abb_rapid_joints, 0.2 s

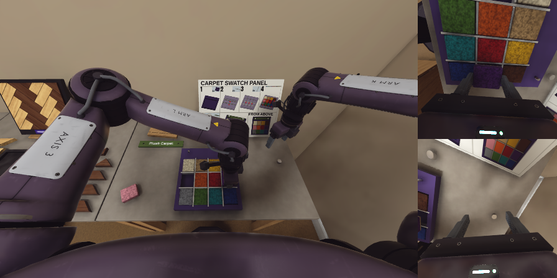R joints 116 49 -129 95 -70 15 -73, 505 -310 941, 0 0 -100, 44 -90 0, 84. L joints 98 0 -109 102 -67 -1 102, 362 -85 890, 7 -7 -99, 100 0 7, 64. Torso joints 735. Base. Head -1 52. Camera 132 -3 1439, 62 0 -79, -1 -100 0
T_ROB_R: MoveAbsJ [116.2,49.5,-129.4,95.4,-69.6,14.9,-73.2], vmax, fine, tool0;
T_ROB_R: g_MoveTo 83.6;
T_ROB_L: MoveAbsJ [97.7,-0.4,-108.6,102.2,-67.1,-1.5,101.8], vmax, fine, tool0;
T_ROB_L: g_MoveTo 63.6;
Set_torso [735.2];
Set_base [0.0,0.0,0.0];
Set_head [-0.6,51.6];

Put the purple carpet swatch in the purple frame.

T_ROB_L: MoveAbsJ [97.1,-0.3,-108.9,101.8,-66.9,-1.5,101.8], vmax, fine, tool0;
T_ROB_L: g_MoveTo 51.4;
Set_base [0.0,-0.1,0.0];
Set_head [-0.5,51.6];
